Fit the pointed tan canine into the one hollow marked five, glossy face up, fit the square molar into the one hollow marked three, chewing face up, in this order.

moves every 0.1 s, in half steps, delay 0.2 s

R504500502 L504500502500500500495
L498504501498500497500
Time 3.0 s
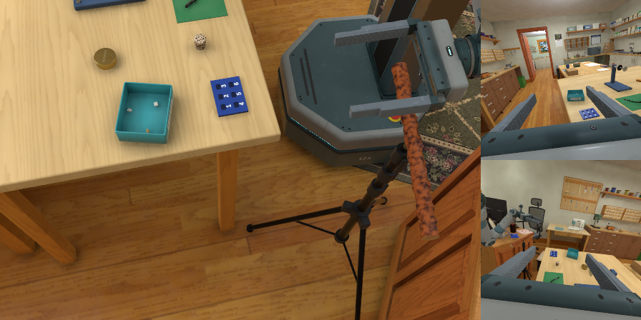C563 R471648511517519403402499482128e513685624 L545661374402515490490498599128e654714424

L481510501493502490490
L456520505486504481500
R501502502 L436528504479506471490
L425534505475508466500
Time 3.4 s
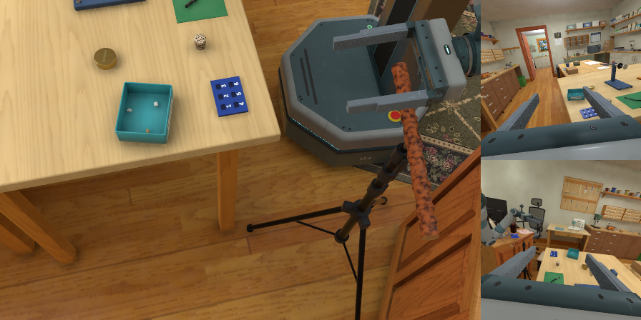C563 R472648511517519403402499482128e513685624 L543662374402519490490502600113e654713421

L420536506475510462490
L420536506473510460500
L420536506473512460490
L420536506473514460500
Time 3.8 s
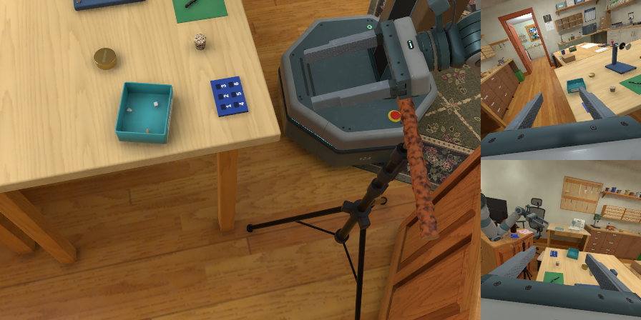C563 R472648511517519403402499482128e513685624 L529668375408537491497517599093e650704406

L419536507476516460489
L420534509476518460500
L421536508478518459490
L423536509479520461500
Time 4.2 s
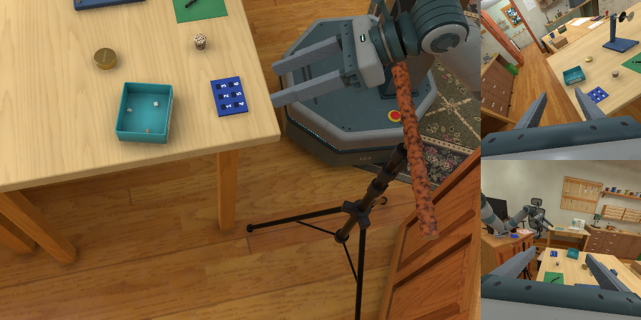C563 R472648511517519403402499482128e513685624 L515674376417556492511530595072e641691388

L423536509479522461490
L430532509483522466500
L443528510485520469500
L454522509488518474500
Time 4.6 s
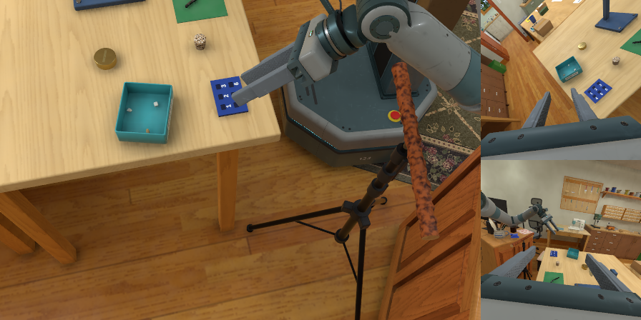C563 R472648511517519403402499482128e513685624 L502680377430572493529537588052e628671372

L463504500490514483490e420362452
L480514492493510483500e421438476
L488522497497508485500e415496495
L488520501498508487500e417514501
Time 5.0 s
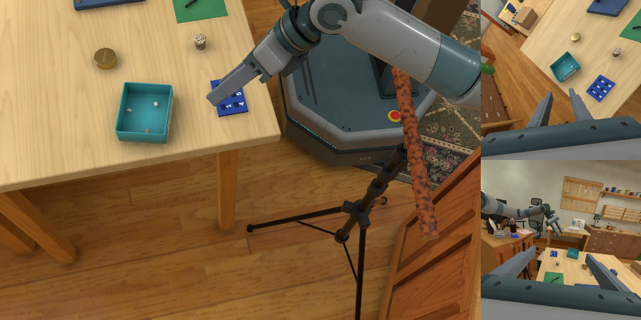C563 R472648511517519403402499482128e513685624 L494683377440580494541537583042e619655365

L484508502495508489500
L485514503495508489500
L482512503495510489500
L474516504495512486490
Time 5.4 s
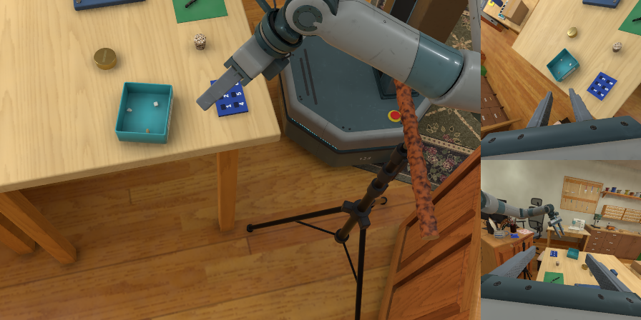C563 R472648511517519403402499482128e513685624 L490686377447584494548536580042e611653365

L458522506495518479500e351574537
L441530508493522473478
L431536511491528467500
L427538511490530465500
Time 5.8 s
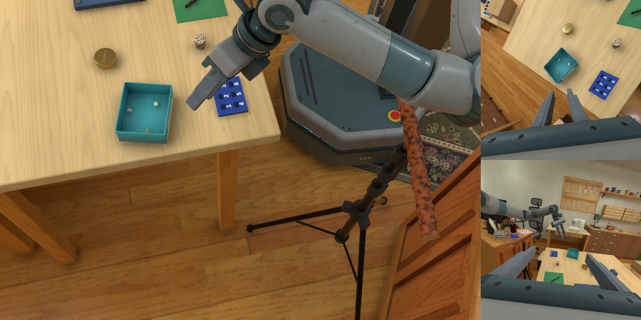C563 R472648511517519403402499482128e513685624 L484689377456589496558532575018e597658367

L427538511491530464500
L428540510494530465500
L431544511496532464500
L435548510497532465500
